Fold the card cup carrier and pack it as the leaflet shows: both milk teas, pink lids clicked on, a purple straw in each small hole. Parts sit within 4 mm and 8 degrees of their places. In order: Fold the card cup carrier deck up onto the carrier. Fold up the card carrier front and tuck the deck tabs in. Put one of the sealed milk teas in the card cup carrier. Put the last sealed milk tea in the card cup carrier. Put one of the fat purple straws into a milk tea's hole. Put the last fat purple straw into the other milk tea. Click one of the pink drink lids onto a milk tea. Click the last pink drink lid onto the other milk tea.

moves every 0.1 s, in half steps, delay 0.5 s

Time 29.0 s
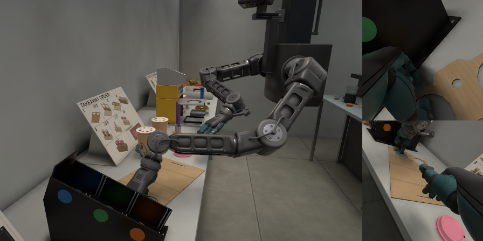C517 R535604492483596479416474452000t555602578i521602625m504602625r487603622e541545602 L466624407499600499554501584018t517475606i516427609m507457575r490460566e572574434

L507514508t501497500i501506501
L507508508t501495498i501506498m500500499r500500499
L506498507t501486495i502514495m500500497r500500497
L501492503t503478490i504519489
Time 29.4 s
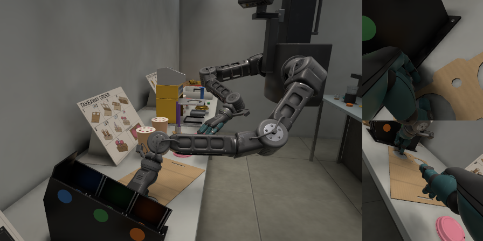C517 R535604492482596478416474452000t555602578i521602625m504602625r487603622e541545602 L466624407499600499554501584018t517475606i517429608m507457575r490460566e572574433

L495488497t502483493i503515493m500500497r500500497
L494492495t499510504i498490505m500500502r500500502
Lt499513506
L500504500
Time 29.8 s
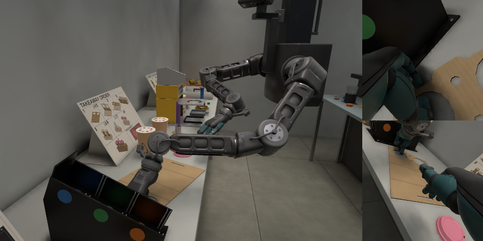C517 R535604492483596479416474452000t555602578i521602625m504602625r487603622e541545602 L466625408500600500555500584011t517472605i518435606m507457574r490460566e572574433

L502504501
hold
hold
L501506498
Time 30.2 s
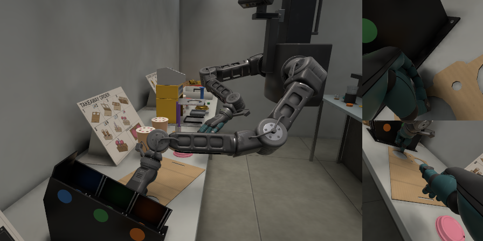C517 R535604492483596479416474452000t555602578i521602625m504602625r487603622e541545602 L466623407500600500555500584000t518463603i519442604m507457572r490460564e571573434

L501510498
L501512498
L501508498
L502508501i500500501
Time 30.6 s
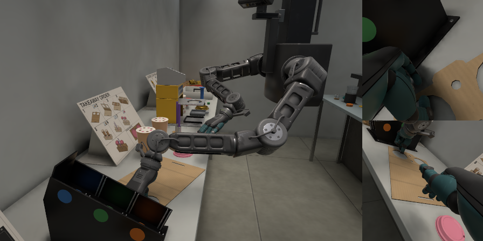C517 R535604493483596479416474452000t555602578i521602625m504602625r487603622e541545602 L466624407500600500555500584011t517472607i517434607m507457574r490459566e571573434

hold
hold
Lt500495500i500504501
hold
Li500504501
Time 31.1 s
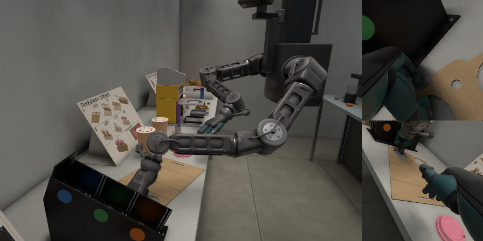C517 R535604492483596479416474452000t555602578i521602625m504602625r487603622e541545602 L466625407500600500555500584011t517472606i518435607m507457574r490459566e571573434

Li500504501
Lt500498500i500504501
Lt500502500i500504500
Lt500504500i500505500
hold
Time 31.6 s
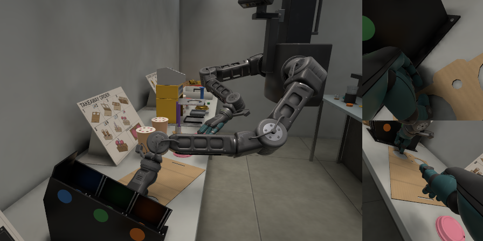C517 R535604492483596479416474452000t555602578i521602625m504602625r487603622e541545602 L466624407500600500555500584006t517468606i518438607m507457574r490459566e571573434

Li500504501
Li500504501
hold
Lt500498500i500501500
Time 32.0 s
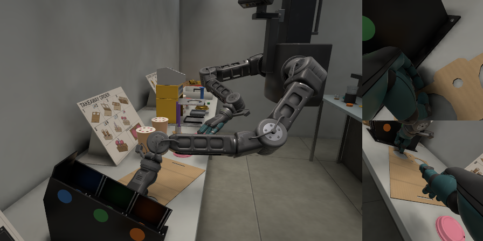C517 R535604492483596479416474452000t555602578i521602625m504602625r487603622e541545602 L466624407500600500555501584003t517467606i518442607m507457574r490459566e571573434

Lt501494498i501503498m500500498r500500499
Lt501490496i501506496m500500497r500500497
Li502508495m500500497
Lm500500497r500500497
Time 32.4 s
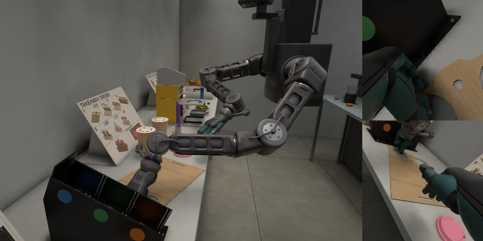C517 R535604492483596479416474452000t555602578i521602625m504602625r487603622e541545602 L466624407500600500555501584004t517470606i519447607m507457574r490459566e571573434

Lm500500497r500500497
Lm500500497
Lm500500497r500500497
L502504501
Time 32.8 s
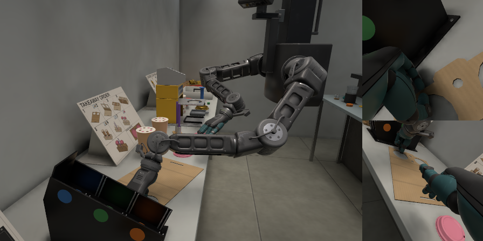C517 R535604492483596479416474452000t555602578i521602625m504602625r487603622e541545602 L466624407500600500555500584001t518467607i519445608m507457572r490459564e571573434

L500496500m500500497r500499497
L496488498500504500500
L492482498500508500500t500495496m500500497r500499498
L480484500500514500500t500498498i497507496m500499498r500499498
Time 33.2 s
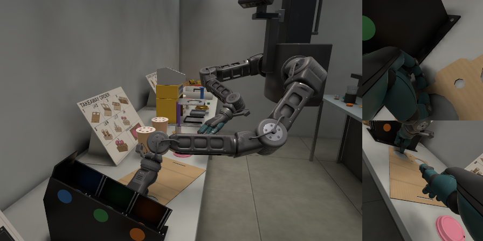C517 R535604492483596479416474452000t555602578i521602625m504602625r487603622e541545602 L466624407500600500554500584001t519467607i522445608m507457568r490459561e571573434

L470492503500522500500t500499498i497505497r500499499
L463500507500528500500t501499498m500499499
L466500506502530501500i501506497r500499500
L472500509502532501500t500498498
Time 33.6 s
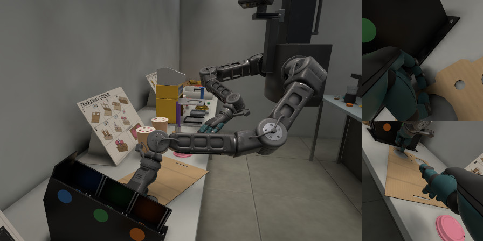C517 R535604493483596479416474452000t555602578i521602625m504602625r487603622e541545602 L466623407500600500556500583001t518467607i523445608m507457565r490458557e571573434

L475498515499532502500t500496497
L479500526499532502500i501506496
L484500534500532500500
L486502544500532500500i502507496
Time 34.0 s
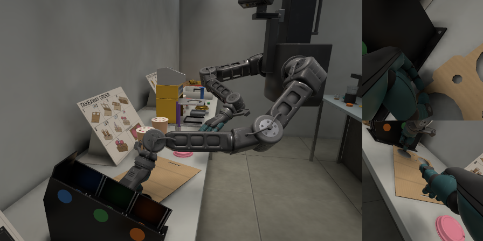C517 R535604493483596479416474452000t555602578i521602625m504602625r487603622e541545602 L460622408501600500568500573002t518467607i519445608m507456563r490457556e568570435

L484500552502532501500
L484500563502532501500
L483498569500532500500t499495496i500508495
L486500573500530500500i500508495
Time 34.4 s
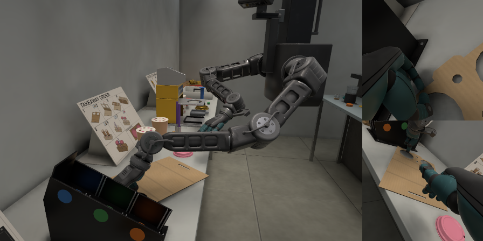C517 R535604493483596479416474452000t555602578i521602625m504602625r487603622e541545602 L455621411500600500583500556002t518467607i519445608m507455563r490457556e566569436

L487500569502528501500
L492504560502524501500
L495506548500518500500
L496512531500512500500
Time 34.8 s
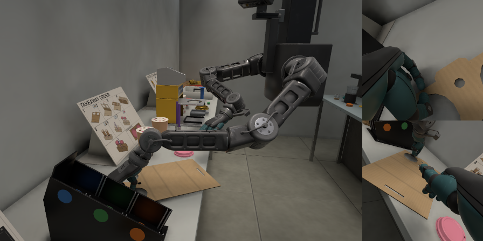C517 R535604492483596479416474452000t555602578i521602625m504602625r487603622e541545602 L452621423500600500593500536001t519467607i520445608m507455563r490457556e565570437

L498518513t500494496i502509494
L501518503
hold
hold
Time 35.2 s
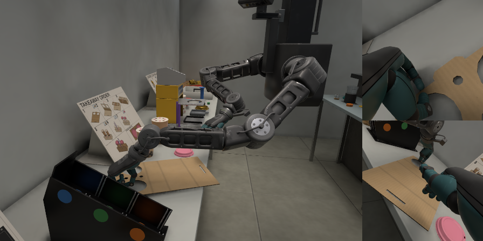C517 R535604493483596479416474452000t555602578i521602625m504602625r487603622e541545602 L449622436500600500598500518002t518467607i519445608m507455563r490457556e564571440

Li502510494
hold
R494504493
R483514479500498500500
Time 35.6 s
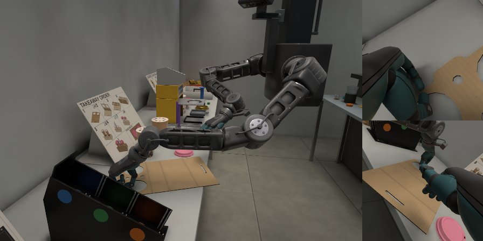C517 R535604492483596479416474452000t555602578i521602625m504602625r487603622e541545602 L449624439500600500599500514002t518467607i519445608m507455563r490457556e563572442

R470526461500496500500
R454536443500494500500e512534461
R446542432500494500500e524566454
R443546429500494500500e536584453
R450548437500494500500e536572451 L502506501
R462544453e529544458
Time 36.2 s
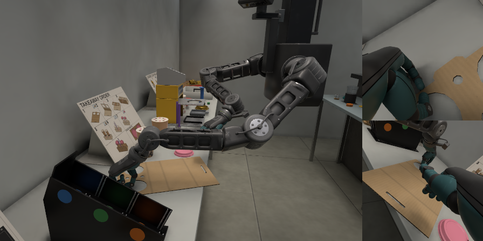C517 R533605490483596478416474452000t555602578i521602625m504602625r487603622e541546600 L449624439500600500599500514002t519467607i519445608m507455563r490457556e564572442

R477540474499498502500e515516469
R490538493e503498484
R499536506e495488496
R506530512e494484499
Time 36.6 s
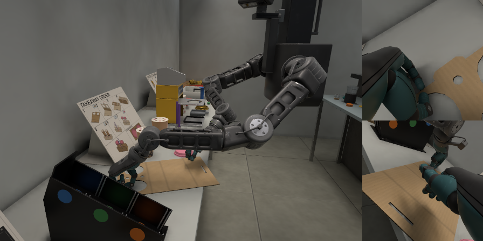C517 R522614476484596478418475448000t555602578i521602625m504602625r487603622e546556591 L449624439500600500599500514002t519467607i519445608m507455563r490457556e564572442

R506528512e496488500
R504524511m500495502e498496499
Ri501500500m499489504e500502500
Ri501501499m499490504r500498500
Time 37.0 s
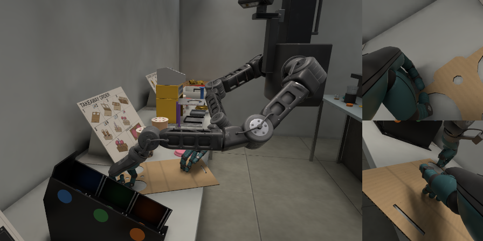C517 R518622471484596478419474447000t555602578i521602625m504603625r487603622e549561584 L449624439500600500599500514002t519467607i519445608m507455563r490457556e563572442

Ri501503499m498490504
R499522506i500506498m497488504
R500524509i500508497m497486503e500498496
R498526508i499500500m497485503e500496496 Lt499494496
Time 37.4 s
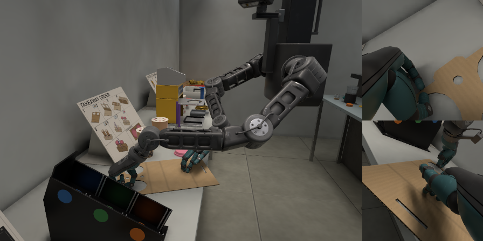C517 R519624472481595476420471447000t555602578i521604625m505608623r488604621e548558585 L449624439500600500599500514002t519467607i519445608m507455563r490457556e563572442

R498526508505500494500i499495502m497482502r500499501e501498494
Ri499493502
Rr500498502
R496524509i500496501m497482503r500496502
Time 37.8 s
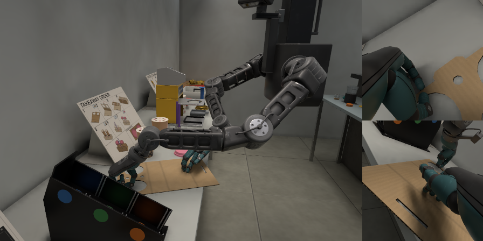C517 R519623472481595476420471447000t555602578i522607624m504609624r487603621e548559585 L449624439500600500599500514002t519467607i519445608m507455563r490457556e563572442

Ri501494502r500495502 L504496500497500505500t499490494i503514491
Ri501492503r501494502 L506478501495500515500t499489493i503514490e529510472
Rr500492501 L511458501494500526500
Ri500492502r500491501 L517444501493500534500i503515489
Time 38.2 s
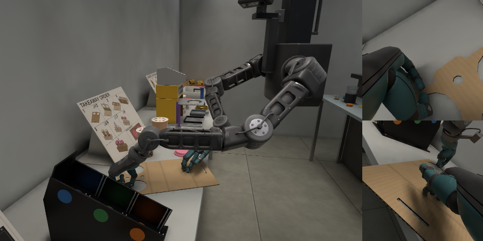C517 R520624472481595475420470448000t555602578i521605624m504610624r487604621e548558585 L449624439500600500599500514002t519467607i519445608m507455563r490457556e564572442

L523438502491498538500
Rm497484502r500492500 L529438505491498538500
Ri499496501r500493500 L535440505491500538500
Ri499498501m497484502r500495500 L539444507491500538500i502514490
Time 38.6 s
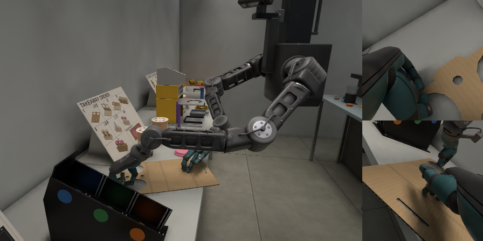C517 R519624472481595475420470448000t555602578i521603625m504609624r488604622e548558585 L449621439493600498599507514002t518467607i519445608m507455563r490457556e566573440

Ri498499500r499497501 L545448508491500538500
Ri499501500m497484502r499499502 L549452510491500538500
Ri499502499r499498503 L549460510491500533500t498488492i502513491
Ri500508497r500498503 L542470509492500527500
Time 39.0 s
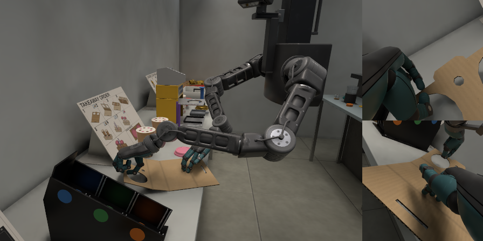C517 R519623471481595475420470447000t555602578i521600626m504607624r488601621e548557585 L452609440467594492593533513002t519467608i519446608m507455563r490457556e578578432

Ri500508497r500499502 L531484506494500517500
Ri501508497
Ri502508497r500497500 L509502500
Ri501502499r500497499 L507504499500500500500
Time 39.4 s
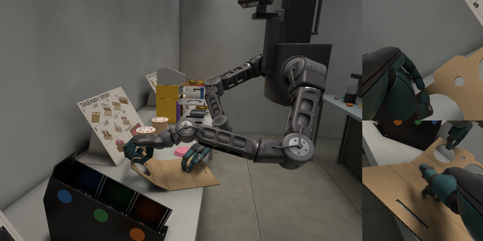C517 R519623471481595475421470447000t555602578i520601626m503607624r487602621e548557585 L459597441444582487581558511002t519467608i520446607m507455563r490457556e592583428

Ri500497501m497483502r500499498
Ri499495502
Rr499498499 Lt499494496i501507496
Ri499500500r499497500 Lt501500500i500501500
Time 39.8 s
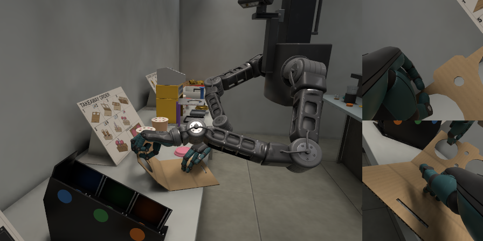C517 R519624472481595475420470447000t555602578i521606624m503608624r488604623e548557585 L462593442435575485574566509001t519467608i519446607m507455563r490457556e599588430

Ri500501500r500499501 Lt500502500i500498500
Ri500502499r500499502 Lt500505500i500496500
Rr501496503 Lt499510499i499487500m500501503r500501502
Ri501504498r502495504 Lt499507500i498487500m500500506r500502506
Ri501507497r502494504 Lt499504499m500502507r500503507
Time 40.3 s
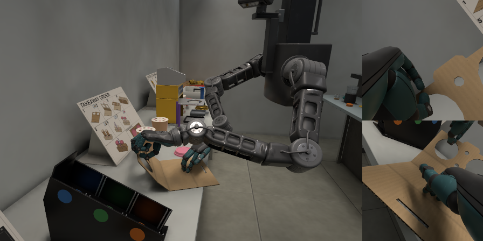C517 R519624472481595475420470447000t555602578i521604625m503608623r487603620e548557585 L463593442435574485574567509001t518467608i519446607m507455563r490457556e600588430

Ri501508497 Lt499500499m500500506r500502506
Ri500505498r501492502 Lm499500505r500501504
Ri500497501r499494500 Lr500500503
Ri499493503r498498499 Lm500500503
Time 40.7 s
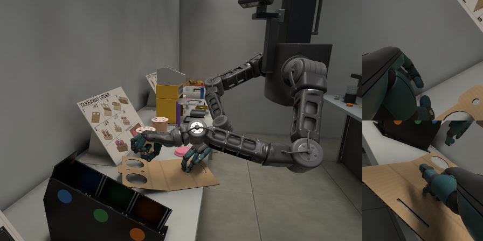C517 R519624472481595475420470447000t555602578i521604625m503608623r487604621e548557585 L463593442435575485574566509012t518474607i518438607m507456564r490457557e600588430

Rr497501498
Rr497501498 L498508499502498490500m500500501
Ri500498501r497499498 L489516490507496477500
Ri501500500r499497499 L479524479513494464500
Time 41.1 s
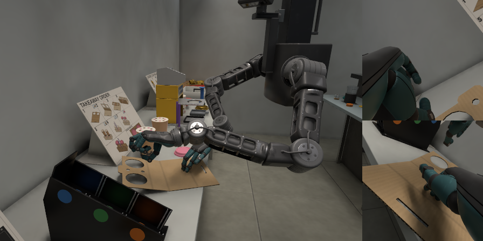C517 R519624472481595475420470448000t555602578i522610623m503608623r489604623e548557585 L463593442435575485574566509016t517475606i517432607m506457572r490460564e600588430

Ri500501499r501498501 L473530472517490455500
Rr502500502 L474534470517490450500
Ri500497501m498483503r503500502 L473534472517490450500
Ri500496502r504498503 L475536473517490450500
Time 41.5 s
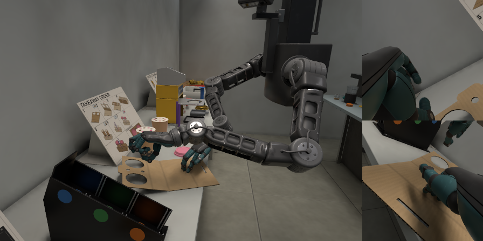C517 R520624472481595475420470447000t555602578i521604625m502608623r486605620e548557584 L463594441439577485577563510016t517475606i517431607m506457574r490460566e599587429

Rr505497503 L475536473517490450500
Ri499495502r505495502 L478536476516490452500
Ri499494502r503493501 L482538483514492456500
Ri499493502r500495500 L489540490512492461500
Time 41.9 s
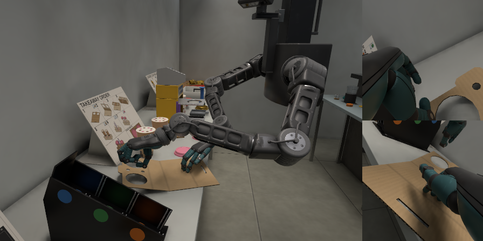C517 R519624472481595475420470448000t555602578i521605624m502608623r486604621e548558585 L458601435467594491591535521016t517475606i517431607m506457574r490460566e587579427

Ri499496501m497484502r497498499 L499538497510494469500
Ri499501500r495500498 L505530503508496479500
Ri499505498m498484502r494501498 L507518503502498490500
Ri500508497m498484502r494500498
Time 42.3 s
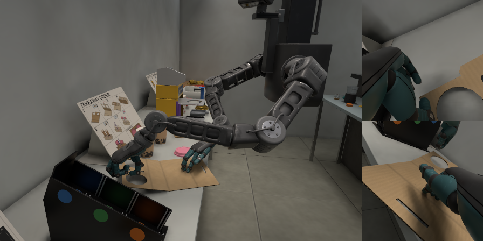C517 R519624472481595475420470448000t555602578i521603625m503607623r490605623e548557585 L454608429500600501596500530016t517475606i517431607m506457574r490460566e570571433

R499524511i501508497r497499500
Ri502508497r502498501
Rr507497503
Ri500497501r510493504
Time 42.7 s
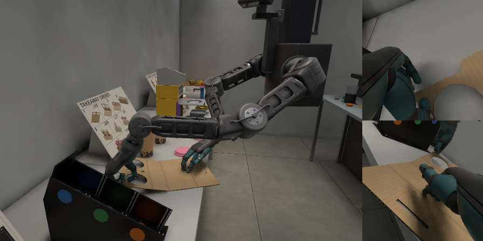C517 R519624471481595475420470447000t555602578i520602625m502607623r487603621e548557585 L453614428519598507592479532016t517475606i517431607m506457574r490460566e557562442

Ri499493503r510493504 L505504504
Rr508491503 L504504506
Ri500496501r504490502
Ri500495501m497484502r499492501
